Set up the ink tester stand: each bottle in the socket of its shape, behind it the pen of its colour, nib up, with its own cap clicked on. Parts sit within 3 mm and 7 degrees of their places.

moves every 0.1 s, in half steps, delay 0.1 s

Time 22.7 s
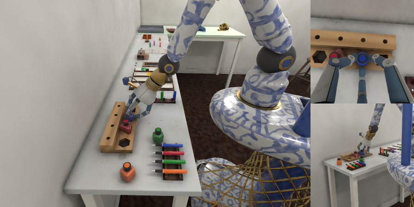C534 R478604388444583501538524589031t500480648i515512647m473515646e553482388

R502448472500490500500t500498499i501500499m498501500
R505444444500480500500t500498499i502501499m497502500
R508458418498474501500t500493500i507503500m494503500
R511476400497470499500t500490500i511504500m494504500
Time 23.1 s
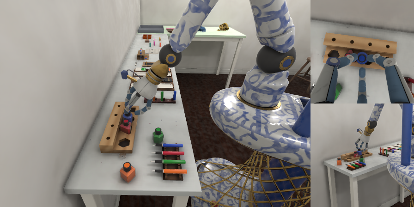C534 R479594380444583496530524592035t500478647i516513646m471517646e560477387

R509488390499468498500t500492500i509503500m496502500
R509494388497468499500i506501500m499500500
R509496390497468499500m502499500
R510496392497468499500m503498500
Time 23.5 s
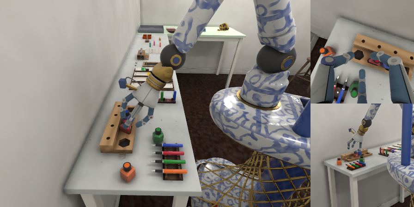C534 R481592357447583483509525596050t500469647i526516646m467519646e562476384

R509498390498466501500m504498500
R511506394498468501500m504498500
R510520411497472499500m504498500
R506532433497478499500
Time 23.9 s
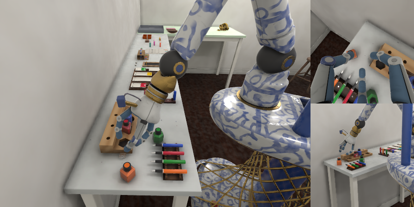C534 R483592335452583471486526596048t500469647i526516646m471517646e560478380

R503536463498486501500
R502532487
R502518499
hold
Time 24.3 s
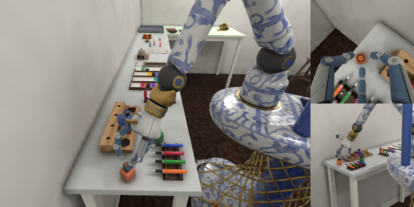C534 R484599328455583467478526594046t500469647i526516646m473516646e554483378

hold
hold
R501510497499500498500
R505520496499498496500
R505524496
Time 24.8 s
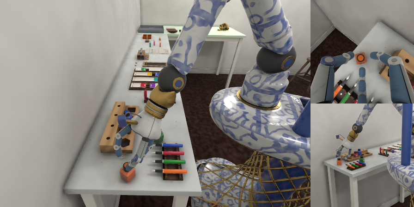C534 R484600328455583467479526594046t500469647i526516646m473516646e552484378

R504522499
R502520499
R500516500
hold
